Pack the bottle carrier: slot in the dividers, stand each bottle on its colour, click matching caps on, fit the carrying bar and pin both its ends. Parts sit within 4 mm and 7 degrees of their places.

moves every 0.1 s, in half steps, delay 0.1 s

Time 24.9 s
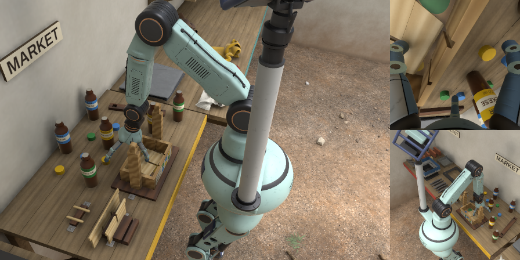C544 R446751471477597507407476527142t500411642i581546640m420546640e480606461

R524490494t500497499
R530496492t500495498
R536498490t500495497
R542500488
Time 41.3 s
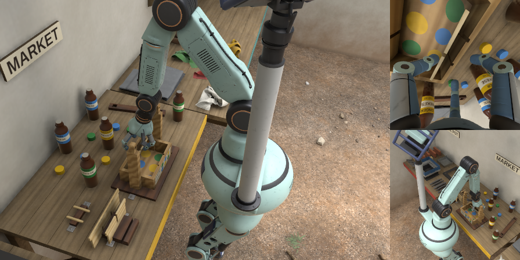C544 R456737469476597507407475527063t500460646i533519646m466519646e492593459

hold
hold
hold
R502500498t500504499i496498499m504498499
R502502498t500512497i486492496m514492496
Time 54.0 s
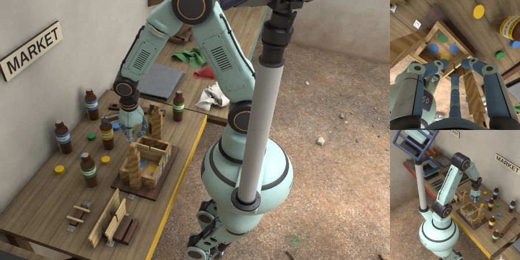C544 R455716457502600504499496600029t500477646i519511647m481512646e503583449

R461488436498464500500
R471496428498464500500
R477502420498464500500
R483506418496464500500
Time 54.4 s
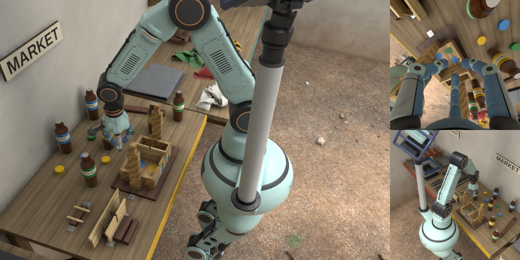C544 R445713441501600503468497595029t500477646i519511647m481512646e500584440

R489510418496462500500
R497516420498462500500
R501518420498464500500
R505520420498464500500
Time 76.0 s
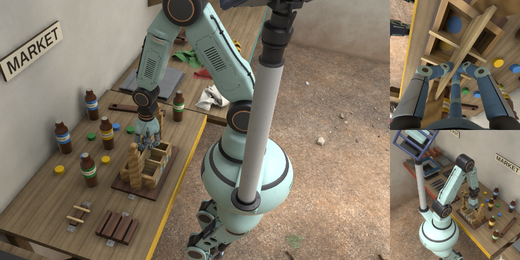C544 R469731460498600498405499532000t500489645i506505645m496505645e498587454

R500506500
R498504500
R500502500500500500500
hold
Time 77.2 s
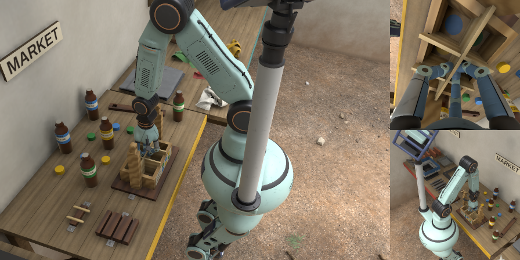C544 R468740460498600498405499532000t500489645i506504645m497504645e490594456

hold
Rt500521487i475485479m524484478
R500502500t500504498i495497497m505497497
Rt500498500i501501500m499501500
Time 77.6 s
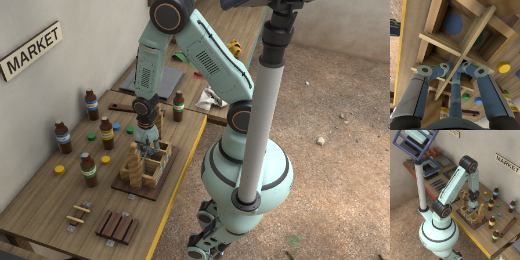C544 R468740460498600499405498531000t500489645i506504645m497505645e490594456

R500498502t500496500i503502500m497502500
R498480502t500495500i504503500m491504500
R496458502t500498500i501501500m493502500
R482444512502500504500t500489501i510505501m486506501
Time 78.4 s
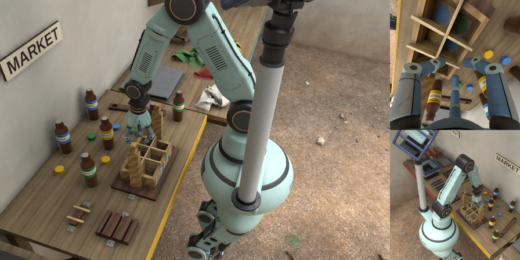C544 R455724466495600500405495530043t500469646i525515646m475515647e499586455

R400464517502498502500i502501500
R396468515
R398472513
R396472513502500504500
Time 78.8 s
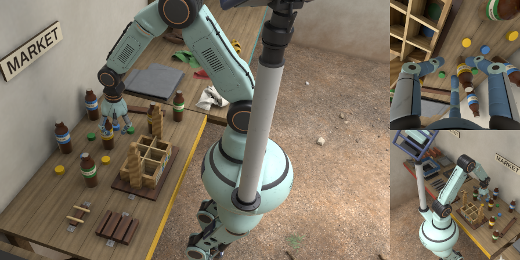C544 R433716469494600500405495529047t500469647i527516647m473516646e493591455

R396474513
R396476513502498504500
R394478513
R394484513502498504500
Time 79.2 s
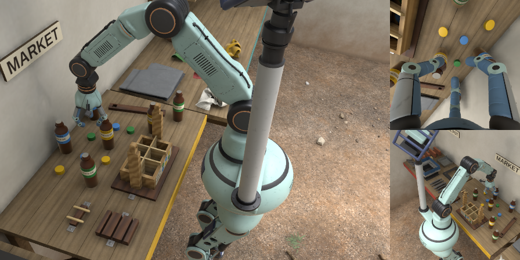C544 R412711472493600501404493529047t500469647i527516647m473516646e487597456

R396492515
R398506519502500506500
R408520519502498506500
R432530513
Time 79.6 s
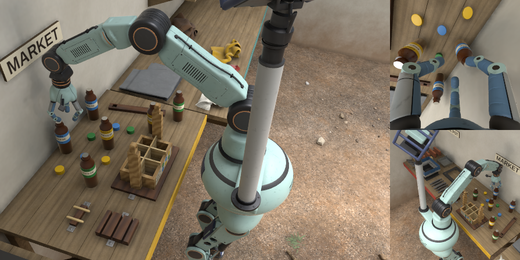C544 R388711476491600502404490527047t500469647i527516647m473516646e472616458

R460532508502500504500
R482518504502500504500
hold
R500500500
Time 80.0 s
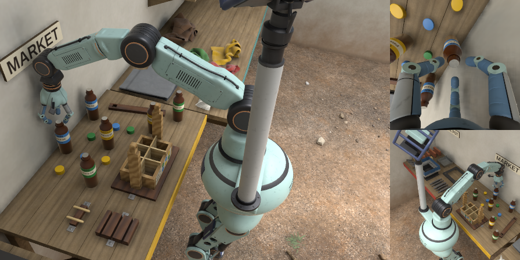C544 R382715477489599503404489527047t500469647i527516647m473516646e469623459

hold
R500504500
R500520502
R502538502t500505500i496498500m504498500
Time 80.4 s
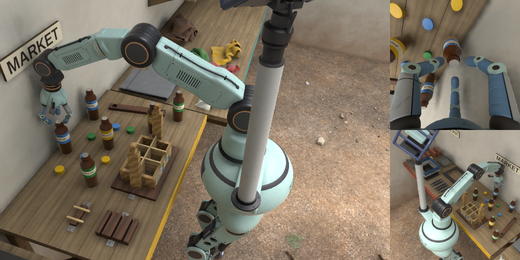C544 R382717478489599503404488527047t500469647i527516647m473516646e468624459

R502544502
R500540500t500505500i496498500m504498500
R500524500t500505500i496497500m504498500
R500506500500498502500t500505500i496497500m504498500
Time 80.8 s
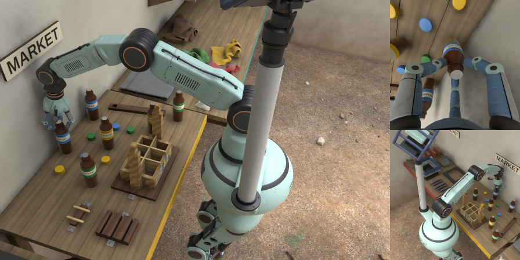C544 R382725478489599503404488527037t500474647i523513647m477513646e467628459

Rt500503500i496497500m504498500
R500500500500500500500t500499500i496498500m504497500
Ri500500499m504497500
Rm504497500
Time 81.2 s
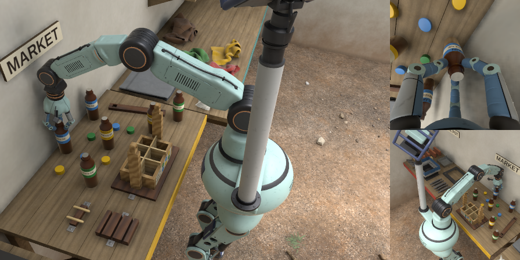C544 R382725478488599503404488526031t500475647i520511647m480511647e467627459

Rt500507498i494497498m505498498
R500498500t500512496i488493496m508496496
R504482500500498500500t500509497i491495497m505498497
R510464496500496500500t500508497i490494496m507496496
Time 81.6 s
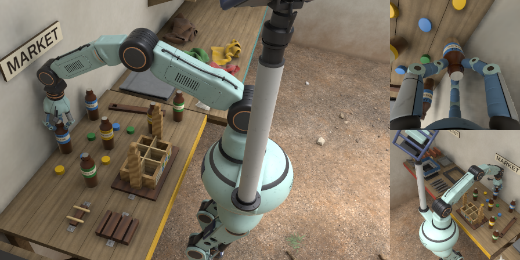C544 R383724478488599503404488526027t500478646i519511647m482510646e467626459

R534450488500492500500t500508497i489493495m510495495
R558446481500486500500t500509497i487492494m511494495
R576444477500482500500t500510496i486491493m513494494
R586450473500482498500t500511495i484490491m515493492
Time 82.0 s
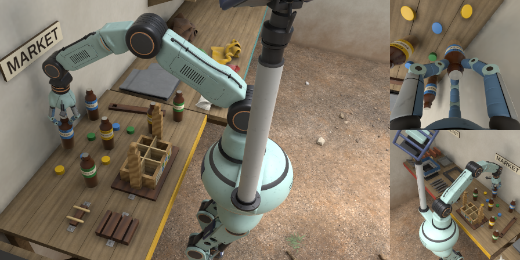C544 R394713474488599502402487517026t500479646i519511647m482510646e476610457

R590456471500480498500
R592460469498480498500m515493492
R592464469498482498500
R594466469500480498500
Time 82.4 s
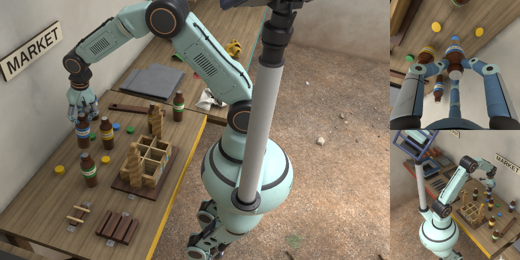C544 R414705467488599500401488502026t500479646i519511646m483510646e491592454

R594470471500480498500
R594472471500482498500
R596474471500482498500
R598474469498480498500
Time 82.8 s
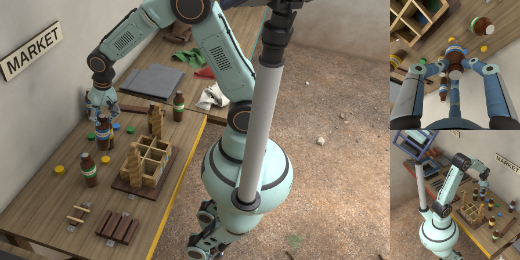C544 R435699460488599499402488488025t500480646i519510646m483510646e507580450

R596476469498480498500
R594478467500480498500
R594482465500480498500
R592488461498480498500
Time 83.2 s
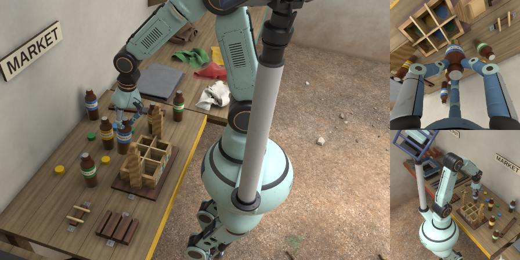C544 R456695453488599497405488473025t500480646i519510646m483510646e526572446

R578500459498482498500
R562512459500484500500m515494492
R542522466500486500500
R524526478498490498500
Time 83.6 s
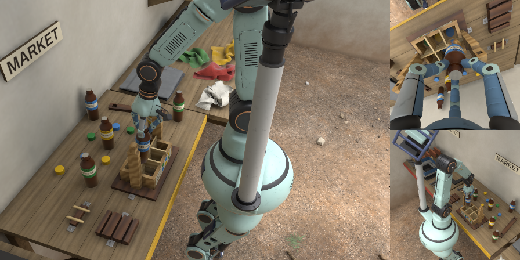C544 R471697444488599496409488461025t500480646i519510646m483510646e535570444

R510518490498494498500
R502506496500498500500
R500498500i483492492
hold
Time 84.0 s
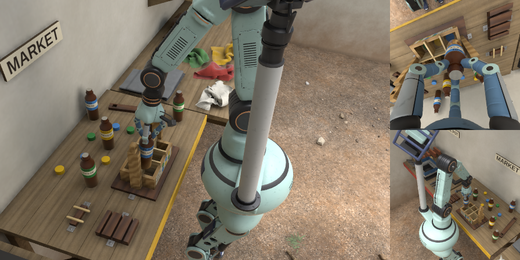C544 R472700443489599495410488459025t500480646i519510646m483510646e534570444

hold
hold
R500498500500500496500
R500496500502500492500
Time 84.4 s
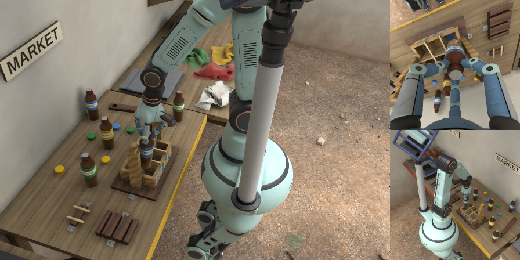C544 R472699443490599495410489459025t500480646i519510646m483510646e533571444

R498494500502500492500
R498496498502500492500i482492491
R498496498502500492500
R500496500502500492500
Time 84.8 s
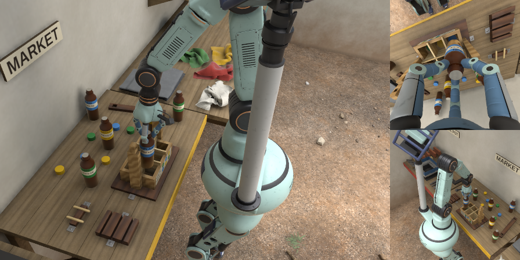C544 R472699443497600497409496459025t500480646i519511646m483510646e531571444

R500496500
hold
hold
R502508500
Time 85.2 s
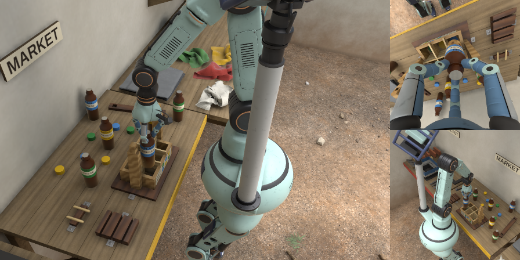C544 R472698443499600497409498459025t500480646i519511646m483510646e530571444

R502518500
R502522500
R500520500
R500524500t501510496i482492491m516494492
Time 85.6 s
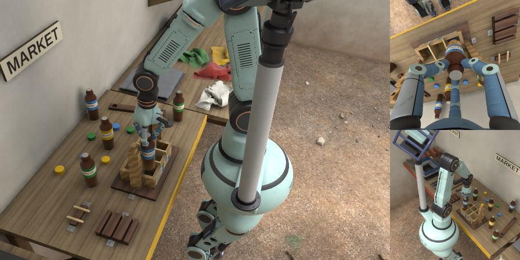C544 R472703443499600497409498459025t500480646i519511646m483510646e526572444

R500532500
R502544500
R502550500
R500556500
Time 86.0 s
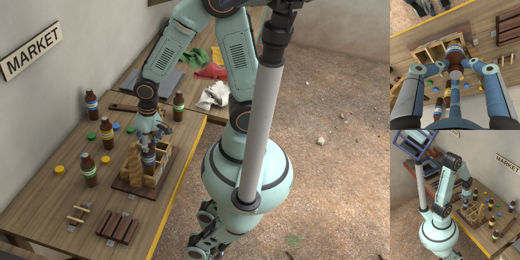C544 R472711443499600497409498459025t500480646i519511646m483510646e520574444

R500558500
R502546500
R502528500
R502512500500500500500
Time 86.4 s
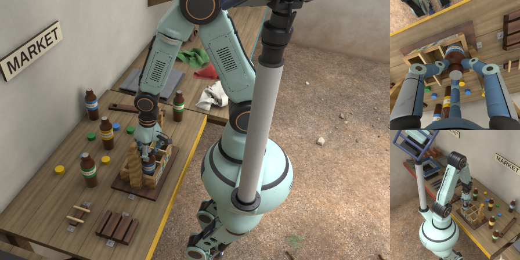C544 R472723443499600497409498459025t500480646i519511646m483510646e506581444

hold
R500502500
hold
Rt500507497i486494493m512495494
Rt500502499i495498498m504498498
R500500500t500499500i501500500m499501500
Rt500497500i503501500m497502500
R500496500t500495500i504502500m496502500
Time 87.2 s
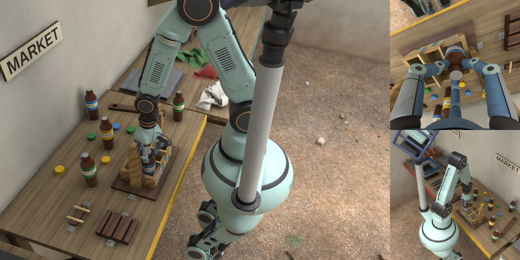C544 R472723443499600497409498459027t500479646i520512647m482511646e506581444

R500478500t500491501i506504500m493504501
R500456502
R502442508m494502501
R502438518i502501500
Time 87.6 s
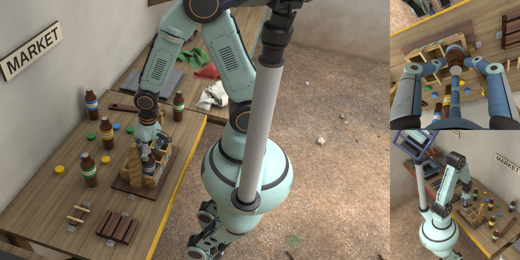C544 R472717443499600497409498459043t500471647i526515647m476515647e515576444

R496444538502500498500t500499500
R483458556t500499500
R461476564502500498500
R437490563
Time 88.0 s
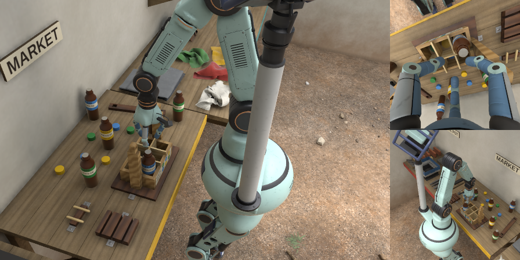C544 R471706451499600498409499459046t500469647i527516647m473515647e522574446

R423502561
R417506561502500500500
R415510561
R413512559
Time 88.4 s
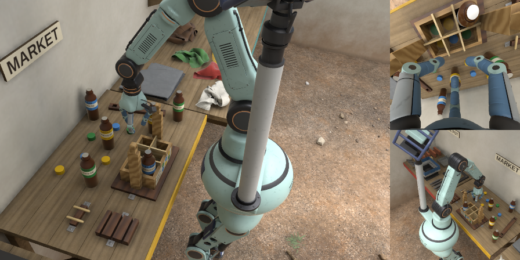C544 R453706466500600499409500459046t500469647i527516647m473515647e508580453

R413514557
R415516557
R417522555
R425528549
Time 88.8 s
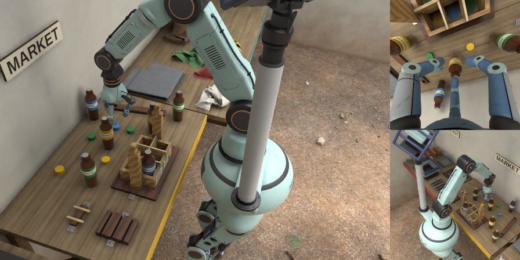C544 R437708478501600499409500459047t500469647i527516647m473515647e498588458

R448534535
R470534520502500502500
R488520508
hold
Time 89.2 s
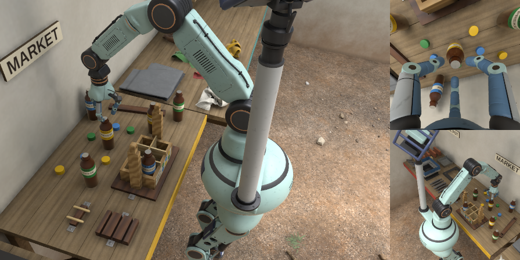C544 R425715486500600499409500459047t500469647i527516647m473515647e488598464

R500500500
hold
R500504500
R498520502
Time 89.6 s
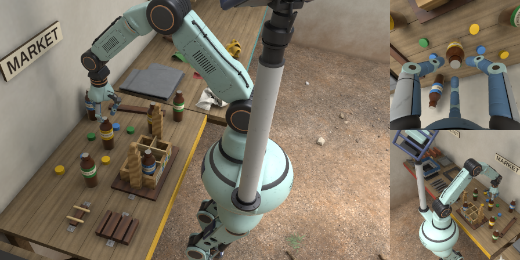C544 R424716486500600499409500459047t500469647i527516647m473515647e487598464

R498536504502500500500t500505500i495497500m505498500
R498544502
R498538500t500505500m505498500
R500522500t500505500i495497500m505497500
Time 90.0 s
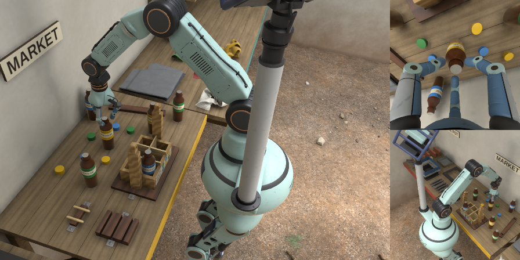C544 R424724487500600500409500458038t500473647i523514647m477514647e484603465

R500506500500500500500t500505500i495497500m505497500
Rt500505500i498499500m505497500
Ri501500500m505497500
Rt500500499m505497500
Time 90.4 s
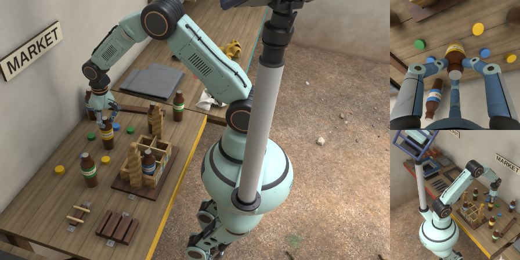C544 R424725487500600500409500458030t500478647i521512647m482511647e483603465

Rt500504498i495497498m504498498
Rt500509496i488493495m509495495
R502498498t500511496i485492494m511493494
R504482498500498500500
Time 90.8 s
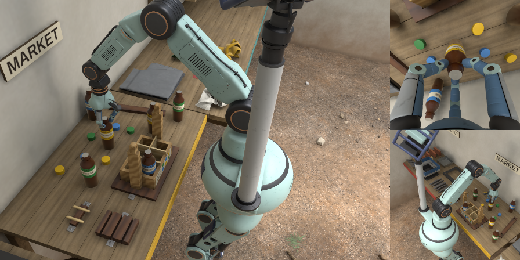C544 R424725487500600500409500458027t500479646i520512647m483510647e483603465

R508462496500494500500
R524442490500488500500t500511496i486491493m513493493
R542428480500484500500t500512495i485490492m515493492
R554420475500482500500t500513494i483488491m516492491
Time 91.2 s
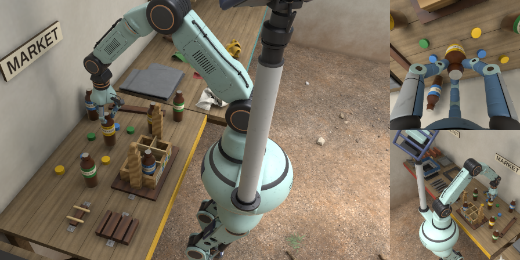C544 R429714484500600500413500451026t500479646i519512647m483509646e491594462

R562422471500480498500
R570430467498478498500
R574440461498478498500
R580454455500480498500
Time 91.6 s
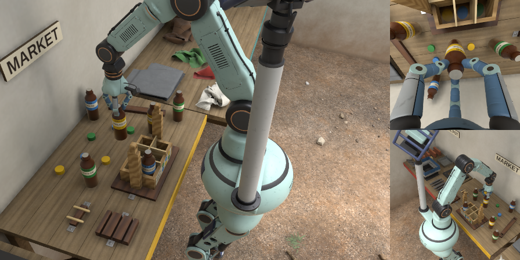C544 R444699477500600500422500438026t500480646i520512647m484510646e508581455

R587464451500480498500
R589474449500478498500
R589484449498478498500
R585502449498480500500
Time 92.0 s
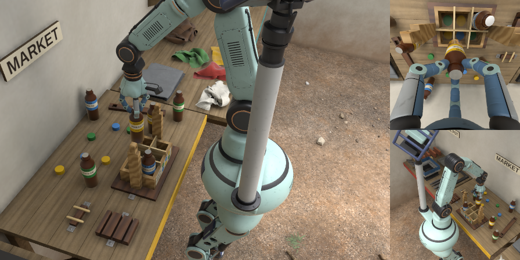C544 R463693466500600500432500426026t500480646i520512647m484510646e525573448

R577516453500482500500
R552524467500484498500
R530528480498488498500
R512518492
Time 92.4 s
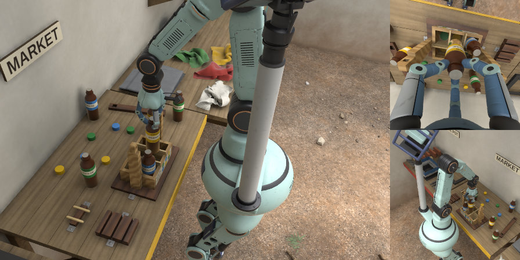C544 R476698458499600500442500419026t500480646i520512647m484510646e532571446

hold
hold
R500508500500500498500
R500516500498500498500
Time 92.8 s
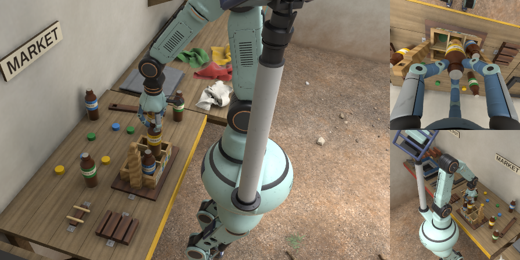C544 R476700458500600500442500419026t500480646i520512647m484510646e530571446

R500518500
R500518500
R502524498
R500532500
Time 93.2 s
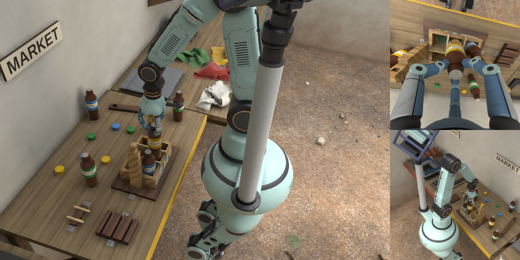C544 R476705457501600499442499419026t500480646i520512647m484510646e526573447

R500542500
R500552500
R500556500
R502556500
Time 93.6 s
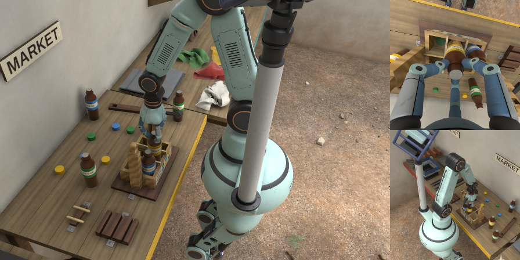C544 R476715458501600499442500419026t500480646i520512647m484510646e518575449

R502542500
R502528500
R500512500
R500502500
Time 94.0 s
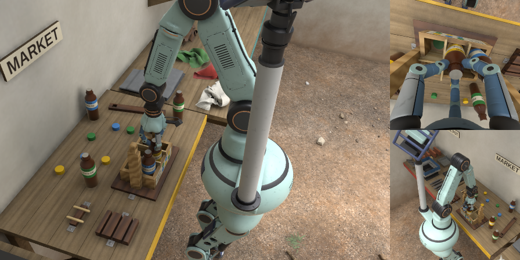C544 R476723458501600499442500419026t500480646i520512647m484510646e508580451

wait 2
Rt500509496i487491493m512494494
Rt500503499i495497498m504498498
Rt500499500i501501500m499501500
R500496500t500497500i503502500m497502500
R500476500t500495500i504502500m496502500
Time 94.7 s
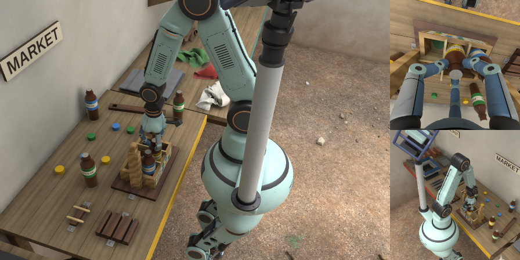C544 R476723458501600499442500419030t500478646i521513647m482511646e508580451

R498454500t500498500i501500500
R488444498t500493500i506503500m492504500
R474444498i504502500
R444450495
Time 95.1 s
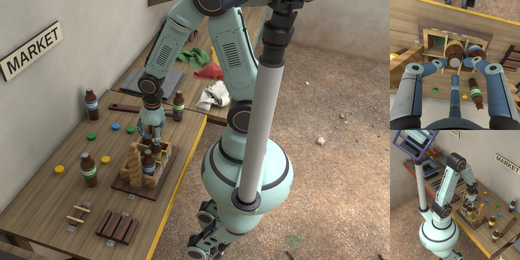C544 R474713457500600499442499419039t500472646i525514647m477513646e516576449

R416456491
R400468483t500499500
R394482477
R396496467
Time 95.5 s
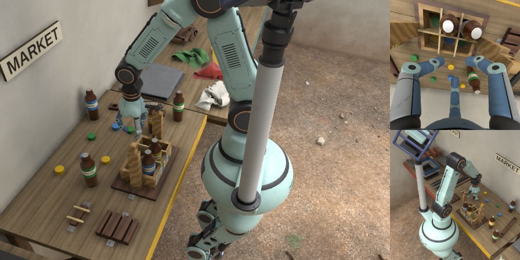C544 R453704454501600499442500419046t500469646i527516647m473515646e511578447

R398504459
R400514455502500502500
R404522453
R411530451
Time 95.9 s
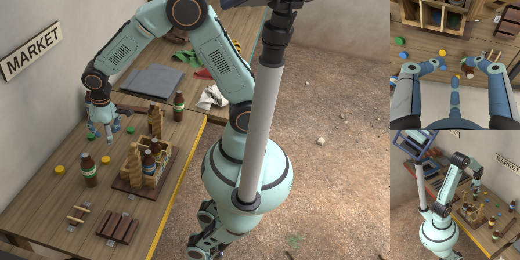C544 R431707445501600500442501419047t500469646i527516647m473515646e496587444

R418538453
R442542467
R470538482
R488522492
